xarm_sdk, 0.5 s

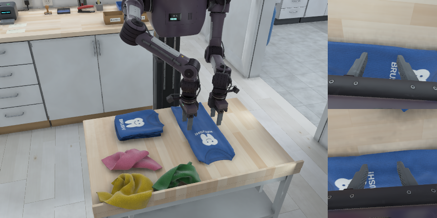R 510 -69 858, 0 0 -100, -100 -2 0, 59. L 506 78 858, 0 0 -100, 100 2 0, 60. Base. Camera 1577 -469 1713, -80 21 -56, 25 97 2
right.set_servo_cartesian([509.7, -68.6, 858.2, 179.9, 0.1, -88.9])
right.set_gripper_position(460)
left.set_servo_cartesian([506.0, 77.5, 857.7, -179.8, 0.2, 91.1])
left.set_gripper_position(466)
base.move(0.0, 0.0, 0.0)

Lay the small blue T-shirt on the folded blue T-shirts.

right.set_servo_cartesian([510.8, -63.4, 830.9, 180.0, 0.1, -88.9])
left.set_servo_cartesian([507.4, 72.3, 829.9, -179.9, 0.2, 91.1])
base.move(-0.1, 0.2, 0.0)
